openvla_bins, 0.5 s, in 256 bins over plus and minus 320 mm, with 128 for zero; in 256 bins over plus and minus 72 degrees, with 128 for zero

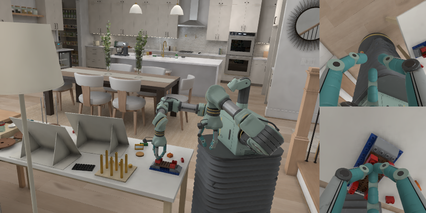R -9 317 1535, -5 96 29, 31 -26 91, 0, tips 0 -7 147, 7 4 147, -5 4 147. L 231 176 1137, -5 95 30, -96 -13 26, 24, tips 0 19 147, 18 -10 147, -18 -10 147. Base. Camera 833, 5 -95 -29

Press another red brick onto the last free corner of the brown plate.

128 130 129 128 128 128 0 128 128 128 128 128 128 128 128 128 128 128 128 128 128 128 44 128 128 128 128 128 128 128 128 128 128 128 128
